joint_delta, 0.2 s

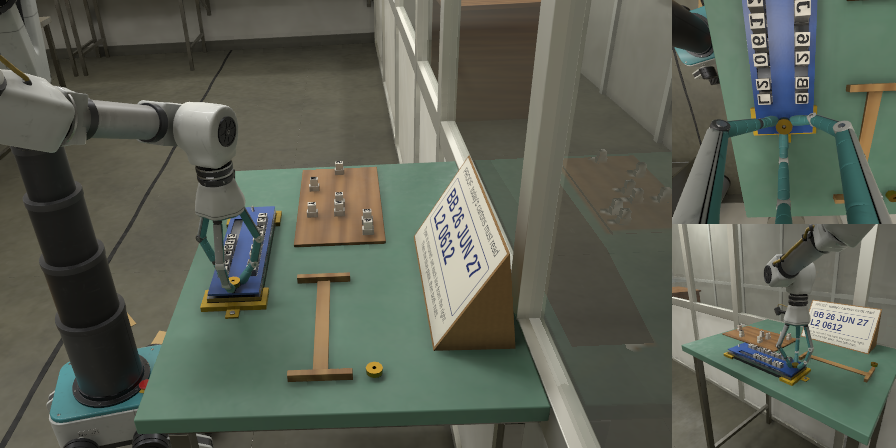R joints 47 80 -83 128 60 -67 98, 360 -379 44, 0 0 -100, 71 -70 0, 20, tips 0 -16 199, 14 8 199, -14 8 199. Torso joints 525. Base. Camera 382 -1311 680, 16 85 -50, 98 -21 -5

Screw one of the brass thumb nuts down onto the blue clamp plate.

R495500506502496496858485t500509497i485496495m513494495 B500500500
